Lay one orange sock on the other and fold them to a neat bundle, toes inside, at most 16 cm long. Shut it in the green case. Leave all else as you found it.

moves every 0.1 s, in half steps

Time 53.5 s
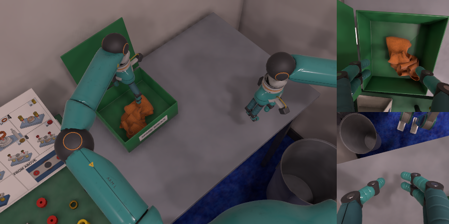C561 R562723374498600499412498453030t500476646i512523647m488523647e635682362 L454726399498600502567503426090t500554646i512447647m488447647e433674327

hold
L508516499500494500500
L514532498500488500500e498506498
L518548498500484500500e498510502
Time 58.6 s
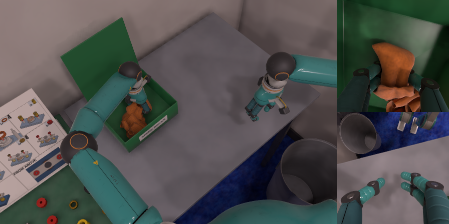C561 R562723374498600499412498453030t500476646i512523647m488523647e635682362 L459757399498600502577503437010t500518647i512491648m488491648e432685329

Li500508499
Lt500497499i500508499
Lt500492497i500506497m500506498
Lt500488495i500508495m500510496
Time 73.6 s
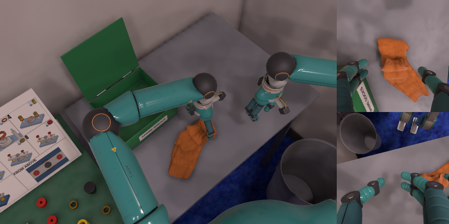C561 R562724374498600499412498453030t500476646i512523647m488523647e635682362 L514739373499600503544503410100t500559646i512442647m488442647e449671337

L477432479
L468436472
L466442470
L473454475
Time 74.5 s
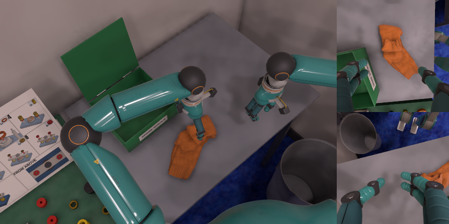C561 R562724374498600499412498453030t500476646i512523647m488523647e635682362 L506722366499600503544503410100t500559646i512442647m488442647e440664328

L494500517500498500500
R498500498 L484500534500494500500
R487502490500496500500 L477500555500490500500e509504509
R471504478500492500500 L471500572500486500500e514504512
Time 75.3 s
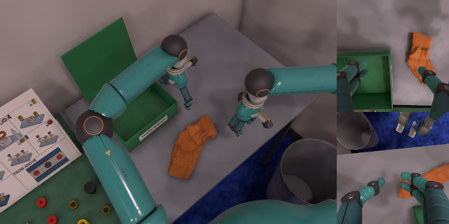C561 R548726363498600499420498440030t500476646i512523647m488523647e622681367 L495722392499600501558502419100t500559646i512442647m488442647e446667334

R424514443498478500500e419502517 L470514583502476502500
R423512448500476502500 L476512576502476500500
R421520452500476500500 L481516555500480500500
R420522456500476500500 L489510538502484502500
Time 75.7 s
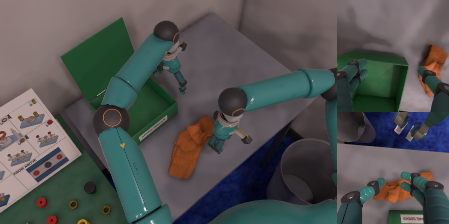C561 R528730350499600498433498426030t500476646i512523647m488523647e603682370 L489726408499600501572502431100t500559646i512442647m488442647e455672341

R422528462500476500500 L494506519
R423532468500476502500
R424534472500476502500e424512490
R424536474500474500500
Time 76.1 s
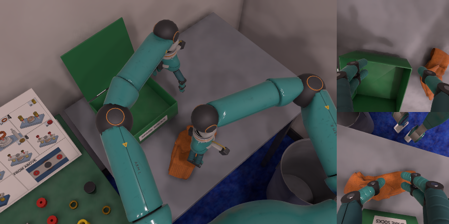C561 R511737343499600498448498415030t500476646i512523647m488523647e584685368 L489726410498600502574503433100t500559646i512442647m488442647e457672342

R426534475500476500500
R432532477500478502500
R445526483502482502500
R462518489502488502500
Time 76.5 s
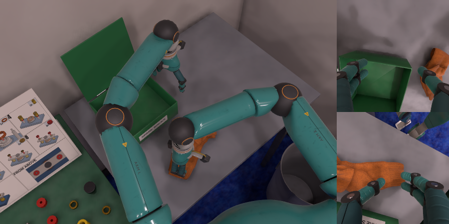C561 R498743338500600498462498408030t500476646i512523647m488523647e569689364 L489726410498600502574503433100t500559646i512442647m488442647e457672342

R481508494500494502500
hold
hold
hold
hold
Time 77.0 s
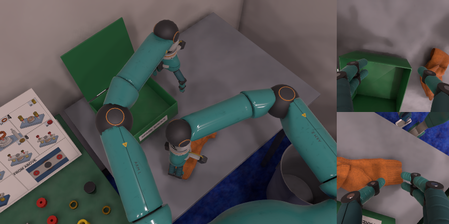C561 R497744338499600498463497407030t500476646i512523647m488523647e567690363 L489726410498600502574503433100t500559646i512442647m488442647e457672342

R501518506500498500500
R502536512500496500500
R502546514
R501548510500498500500
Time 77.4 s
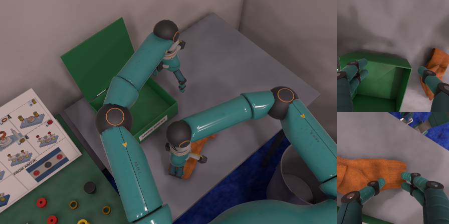C561 R497750340499600497465497406030t500476646i512523647m488523647e568694364 L489726410498600502574503433100t500559646i512442647m488442647e457672342

R501544506
R502534502e498512500
R500518500
hold
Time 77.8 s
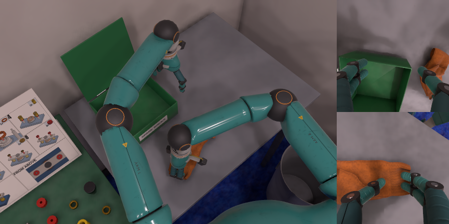C561 R497756340499600498465498406029t500477645i512523646m488523646e568697364 L489726410498600502574503433100t500559646i512442647m488442647e457672342

hold
hold
R502510502t500504500i500495500m500496500
R503508506
R503506506m500496500
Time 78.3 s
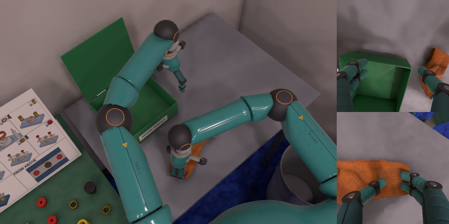C561 R497756341499600498465498406024t500479645i512520646m488521646e569697364 L489726410498600502574503433100t500559646i512442647m488442647e457672342

R503506506t500504500i500496500m500496500
R503506506i500496500m500496500
R503506506t500503501i500496501
R503506508t500503501i500496501m500496501
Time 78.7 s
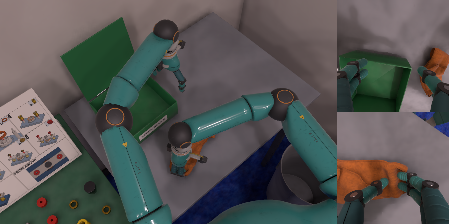C561 R497756342499600498465498406016t500483645i512516646m488516646e569697364 L489726410498600502574503433100t500559646i512442647m488442647e457672342

R503506508t500503501i500495500m500496501
R503506508t500504501i500494500
R505508507t500504501i500494500m500495500
R505508507t500504501i500494500m500494500
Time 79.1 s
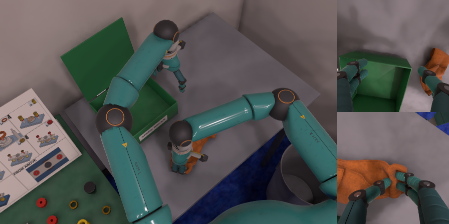C561 R498756343498600498465497406007t500488645i512512647m488513647e570697365 L489726410498600502574503433100t500559646i512442647m488442647e457672342

R503508506t500505500i500493499
R503508506t500505500i500492499m500493499
Rt500501500i500497499m500493499
Rt500508497i500492497m500493497
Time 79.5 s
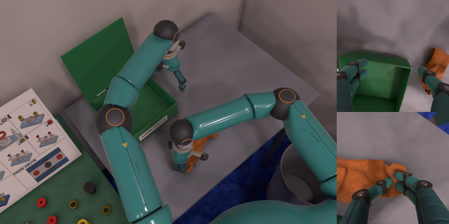C561 R498756344498600498466497406002t500490646i512510648m488510648e571697365 L489726410498600502574503433100t500559646i512442647m488442647e457672342

R503506504t500520489i500481491m500484492
R506492511500504498500t500531480i500472485m500475486
R511472521500510500500t500533478i500471484m500473485
R514452530500514500500
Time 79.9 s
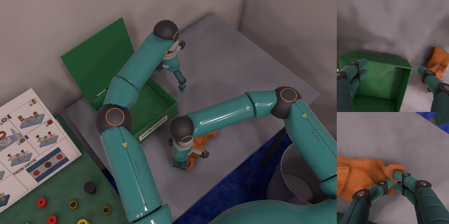C561 R499753346499600498462497407000t500494645i512507647m488507646e572695366 L489726410498600502574503433100t500559646i512442647m488442647e457672342

R517442534500516500500
R515440536500516500500
R517442538500516500500
R522450544500520500500
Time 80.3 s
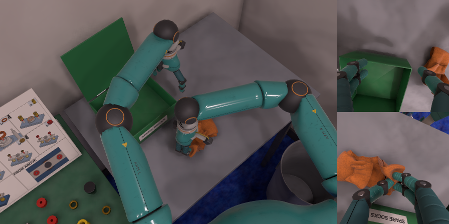C561 R503740354498600498452497413000t500494645i512507647m488506646e577689367 L489726410498600502574503433100t500559646i512442647m488442647e457672342

R527464549500522500500e527472505
R531484552500522500500e531482506
R533504552500524500500e531500508
R535522548500524500500e534516510
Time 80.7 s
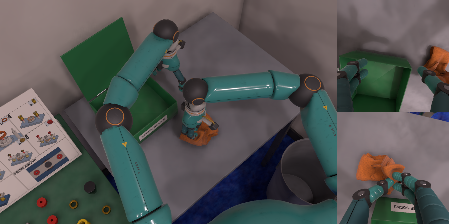C561 R509736366498600498437497422000t500494645i512507647m488506646e584686368 L489726410498600502574503433100t500559646i512442647m488442647e457672342

R532530544502520500500t500530479
R527530539502516500500
R522524529500514500500
R512514517
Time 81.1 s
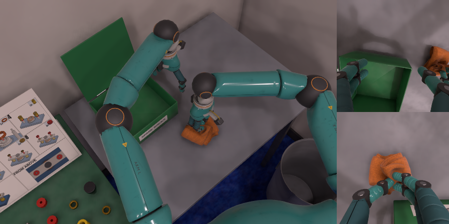C561 R515742374498600498427497432000t500494645i512507647m488506646e590690370 L489726410498600502574503433100t500559646i512442647m488442647e457672342

R503504506
hold
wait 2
Ri500474485m500476486
R498500498t500519488i500485491m500486492
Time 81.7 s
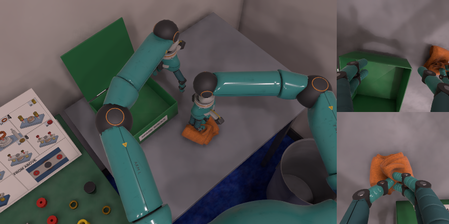C561 R515743375498600498427497432000t500494645i512507647m488506646e591690370 L489726410498600502574503433100t500559646i512442647m488442647e457672342

R496500497t500496498i500505498m500506499
R496500497t500479501i500520500m500520501
R497500496t500476501i500522500m500522501
R497500496t500478502i500520501m500519501
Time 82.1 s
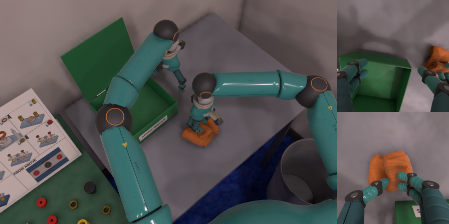C561 R515743374498600498427497432025t500479645i512521646m488521647e590690370 L489726410498600502574503433100t500559646i512442647m488442647e457672342

R496498497t500491500i500508500m500508500
Rt500498500m500502500
R498500498i500499500
R497500496t500501500
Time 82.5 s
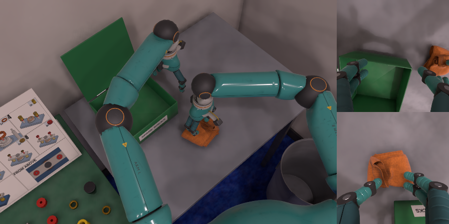C561 R514743373498600498427497432042t500470645i512529646m488528647e589690370 L489726410498600502574503433100t500559646i512442647m488442647e457672342

R496500497t500501500
R496500497
hold
R498500498
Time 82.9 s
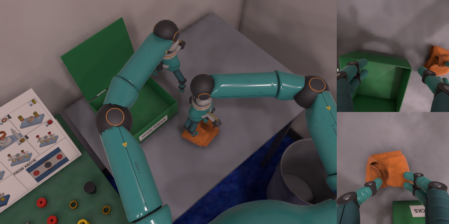C561 R513743373498600498427497432040t500470645i512528646m488528647e588690370 L489726410498600502574503433100t500559646i512442647m488442647e457672342

R498500498
hold
hold
R511498511 Lt500503500i500497500m500496500
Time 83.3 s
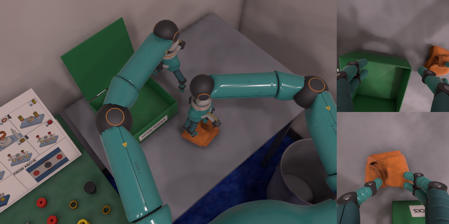C561 R513743372498600498427497432040t500471645i512528646m488528647e588690370 L489726410498600502574503433100t500559646i512442647m488442647e457672342

R523498519 Lt500505500i500495500m500495500
R529498524
R532496528
R537486534
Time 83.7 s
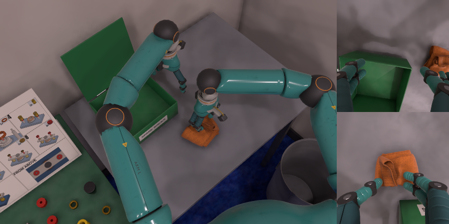C561 R519742378498600498427497432040t500471645i512528646m488528647e594690370 L489726410498600502574503433109t500564646i512438647m488438647e457672342

R541472537
R547456538
R553446537500502500500e540468497 L502500498
R566450530e554472495 L510500487
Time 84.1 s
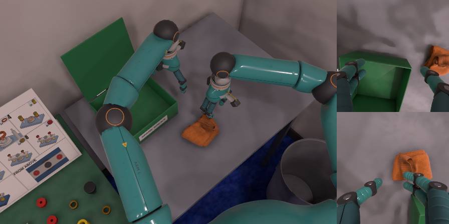C561 R529733386498600498426497432040t500471645i512528646m488528647e602686370 L489726410498600502574503433110t500564646i512437647m488438647e457672342

R581460516500502498500e571476491 L520500471500502500500
R593474502500504498500 L534502451500504500500
R600482493500504500500 L546504435500506500500
R603488488498504500500 L551506425500506500500
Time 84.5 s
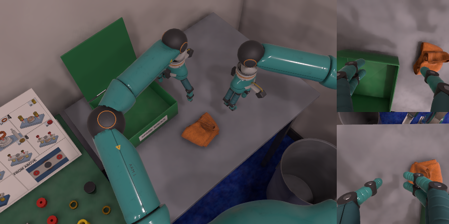C561 R549727388498600499425498434040t500471645i512528646m488528647e620682368 L496727400498600502572503431110t500564646i512437647m488437647e452670339

R601488489498504500500 L552506423498506498500
R597490489 L551510427498504498500e491488489
R591490490498504498500 L547516429e495486491
R571490491 L544522434500502500500
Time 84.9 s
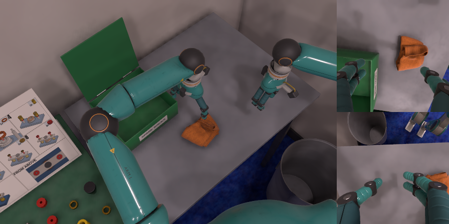C561 R570724386498600499423497436040t500471645i512528646m488528647e639682360 L507729383498600502570503429110t500564646i512437647m488437647e449667336

R548492494500502500500 L539524440
R524498499 L530520454
L520514467
R500500500 L510508483
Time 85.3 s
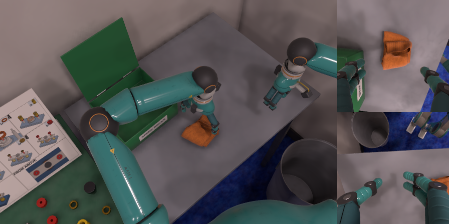C561 R577723385498600499422497437040t500471645i512528646m488528647e645682357 L514733372498600503569503428110t500564646i512437647m488437647e449667336

L503504496
hold
hold
L502514500
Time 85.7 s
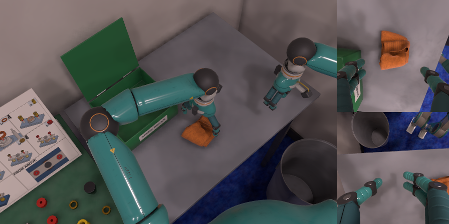C561 R577723385498600499422498437040t500471645i512528646m488528647e645682357 L515734372498600502569503428110t500564646i512437647m488437647e449667336

L502532502
L504550501
L504562501
L502564502e506524511
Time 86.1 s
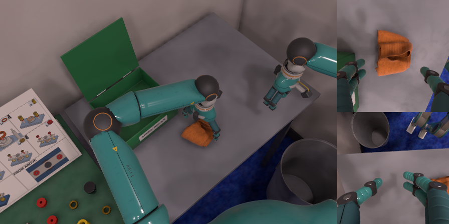C561 R577723385498600499422498437040t500471645i512528646m488528647e645682357 L515744372498600502569503428110t500564646i512437647m488437647e450672338

L502558502
L500550500
L500542500
L500534500
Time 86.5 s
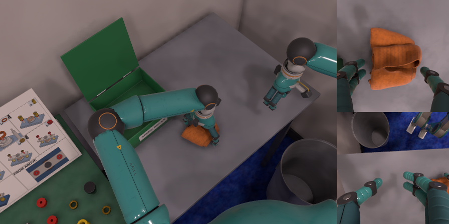C561 R577723385498600499422498437040t500471645i512528646m488528647e645682357 L516755372498600502569503428110t500564646i512437647m488437647e451677340

L500526500
L500514500
hold
hold
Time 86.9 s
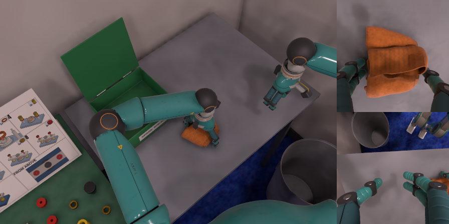C561 R577723385498600499422498437040t500471645i512528646m488528647e645682357 L516758372499600502569502428110t500564646i512437647m488437647e451679341

Lt500494500i500504500m500505500
hold
Li500504500m500505500
Li500504500m500505500
Lt500497500i500505500m500505500
Lt500497500m500505500
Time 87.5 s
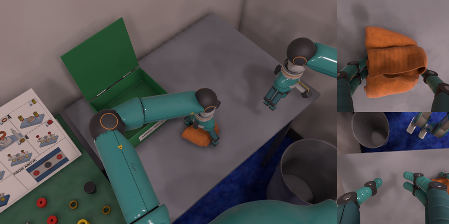C561 R577723385498600499422498437040t500471645i512528646m488528647e645682357 L516758372499600502569502428098t500560645i512444647m488445647e451679341

Lt500496500i500505500m500505500
Lt500495500i500505500m500505500
Lt500495500i500505500m500505500
Lt500495500i500505500m500505500
Lt500495500i500505500m500505500
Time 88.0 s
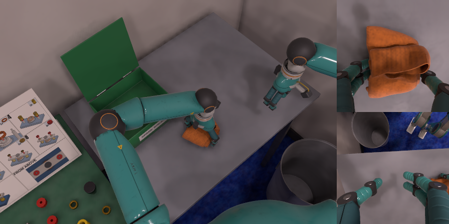C561 R577723385498600499422498437040t500471645i512528646m488528647e645682357 L516758372499600502569502428088t500556645i512450647m488451646e451679341

Lt500495500i500505500m500505500
Lt500494501i500505500m500505500
Lt500494501i500505500m500505500
Lt500494500i500505500m500505500
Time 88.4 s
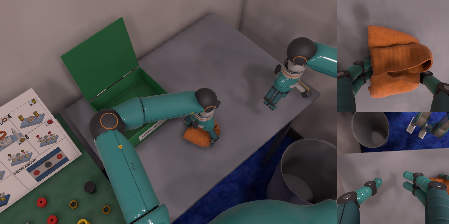C561 R577723385498600499422498437040t500471645i512528646m488528647e645682357 L516758372499600502569502428079t500552645i512456647m488457646e451679341

Lt500494500i500505500m500505500
Lt500495500i500505500m500505500
Lt500495500i500505500m500505500
Lt500495500i500505500m500505500
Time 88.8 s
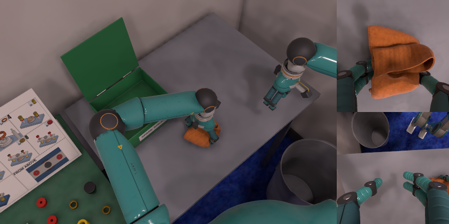C561 R577723385498600499422498437040t500471645i512528646m488528647e645682357 L516758372499600502569502428069t500547645i512461647m488462647e451679341

Lt500495500i500505500m500505500
Lt500495500i500505500m500505500
Lt500495500i500505500m500505500
Lt500495500i500505500m500505500
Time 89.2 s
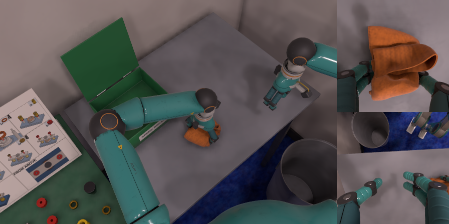C561 R577723385498600499422498437040t500471645i512528646m488528647e645682357 L516758372499600502569502428060t500543645i512467647m488467647e451679341

Lt500495500i500505500m500505500
Lt500495500i500505500m500505500
Lt500495500i500505500m500505500
Lt500495500i500505500m500505500
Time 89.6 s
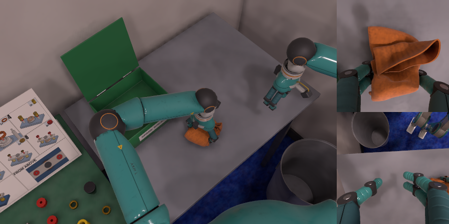C561 R577723385498600499422498437040t500471645i512528646m488528647e645682357 L516758372499600502569502428051t500540645i512472647m488472647e451679341

Lt500495500i500505500m500505500
Lt500495500i500505500m500505500
Lt500495500i500505500m500505500
Lt500495500i500506500m500505500
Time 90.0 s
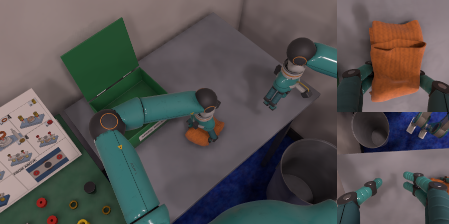C561 R577723385498600499422498437040t500471645i512528646m488528647e645682357 L516758372499600502569502428042t500536645i512477647m488478647e451679341

Lt500495500i500506500m500505500
Lt500495500i500506500m500505500
Lt500495500i500506500m500506500
Lt500495500i500506500m500506500
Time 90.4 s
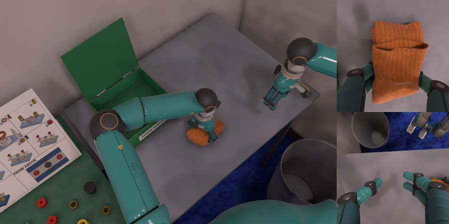C561 R577723385498600499422498437040t500471645i512528646m488528647e645682357 L516758372499600502569502428032t500532645i512484647m488483647e451679341

Lt500495500i500506500m500506500
Lt500495500i500506500m500506500
L498500500t500495500i500506499m500506499
Lt500495500i500507499m500506499
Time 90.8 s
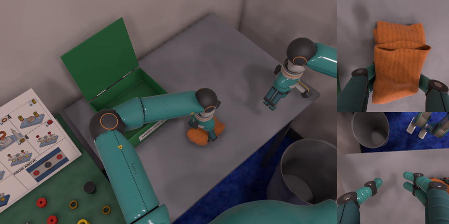C561 R577723385498600499422498437040t500471645i512528646m488528647e645682357 L516758372499600502569502428022t500529646i512490647m488489647e451679341

Lt500495500i500506500m500506500
L500492500t500494500i500506500m500506500
L500478500i500506500m500506500
L500458502t500494499i500507499m500507499
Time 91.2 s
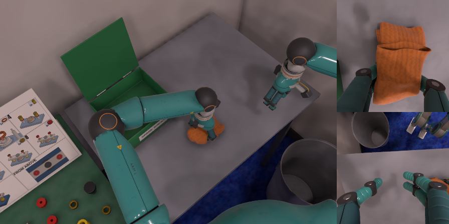C561 R577723385498600499422498437040t500471645i512528646m488528647e645682357 L515756372498600502569503428015t500526646i512494648m488493648e451678340

L500440502t500496499i500504498m500504498
L497432504t500491497i500507496m500507496e498462486
L497428504t500486496i500510495m500510495
L497426504t500485495i500511495
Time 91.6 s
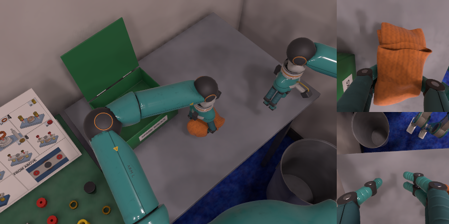C561 R577723385498600499422498437040t500471645i512528646m488528647e645682357 L515742373498600502569503428011t500524646i512496647m488495647e450670338

L495426505m500510496
L497434504t500487496
L498448502
L498468502
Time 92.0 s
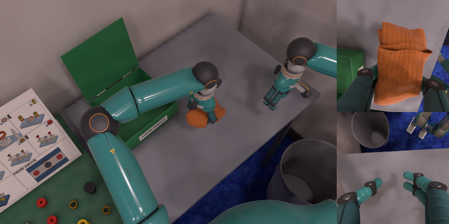C561 R577723385498600499422498437040t500471645i512528646m488528647e645682357 L514728374498600502569503428010t500524646i512497647m488496647e450665335

hold
L500498500
hold
hold
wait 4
